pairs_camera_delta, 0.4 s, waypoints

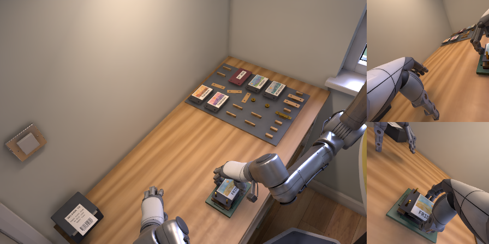R 162 229 990, 7 65 76, -79 -43 43, 66, tips 12 9 134, 26 92 135, 7 92 136, -11 46 62. L -67 292 939, 14 36 92, 27 88 -39, 104, tips 9 10 133, 25 -112 135, 6 -113 135, -11 -113 131. Base. Camera 956, -9 -66 -75

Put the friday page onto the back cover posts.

R: position x=+1 y=+8 z=+10 rotation rx=+0.0 ry=-0.1 rz=+0.0 grip=-15 thumb thumb_x=-2 thumb_y=+7 thumb_z=-1 index index_x=-1 index_y=-4 index_z=+0 middle middle_x=+0 middle_y=-4 middle_z=-1 ring ring_x=+0 ring_y=+0 ring_z=+0 | L: position x=+0 y=+0 z=+0
